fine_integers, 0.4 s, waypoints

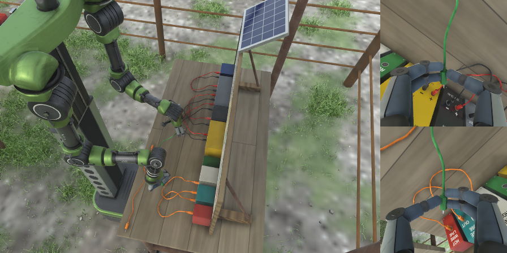R 381 -200 959, 20 16 -97, 57 78 25, 6, tips 0 -12 127, 12 10 131, -12 11 131. L 406 115 952, 21 -13 -97, -46 86 -22, 5, tips 0 13 127, 12 -9 130, -12 -11 131. Base. Camera 617 -686 2248, -10 55 -83, 98 19 0
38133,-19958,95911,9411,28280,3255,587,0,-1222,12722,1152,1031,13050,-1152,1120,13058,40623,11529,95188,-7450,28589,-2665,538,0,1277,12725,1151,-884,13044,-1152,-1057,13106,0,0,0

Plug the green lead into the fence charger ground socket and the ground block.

44099,-20407,94950,3464,30448,2315,0,0,-503,12378,1151,329,12689,-1152,247,12565,47368,8343,93873,-1090,30974,-393,0,0,575,12339,1151,-171,12626,-1152,-232,12592,4,3,0
